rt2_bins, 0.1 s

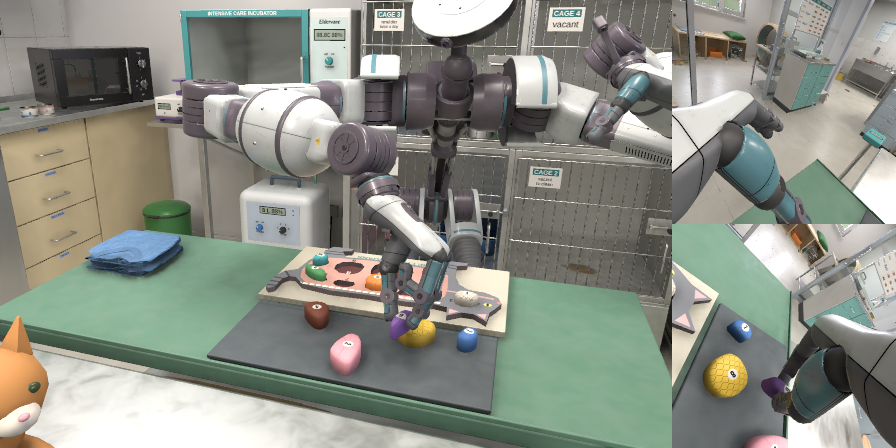R 864 -126 83, 31 -17 -93, 51 86 1, 4, tips 21 40 153, 24 73 155, 9 54 82. L 651 252 311, 61 -43 -66, -61 -79 -5, 119, tips 21 13 152, 30 -130 154, 6 -130 154. Camera 1588 -154 473, -94 -9 -33, -10 99 0

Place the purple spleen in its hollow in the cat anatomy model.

0 107 125 129 128 128 133 255 128 128 128 128 128 128 128 128 128 128 128 128 128 128 128 0 128 128 128 128 128 128 128 128 128
